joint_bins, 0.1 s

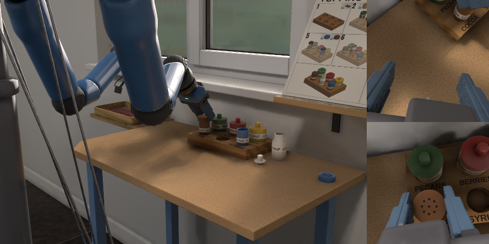R joints -37 29 78 -22 -75 37, 631 103 102, 62 1 -79, 1 -100 0, 44. L joints 23 19 97 38 -103 -64, 580 279 122, 36 -50 -79, -82 -58 -1, 88. Torso joints 620. Base. Camera -406 -889 447, 66 70 -25, 73 -69 -1

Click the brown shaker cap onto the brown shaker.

128 128 127 128 129 128 92 128 128 128 128 128 128 240 128 128 128 128
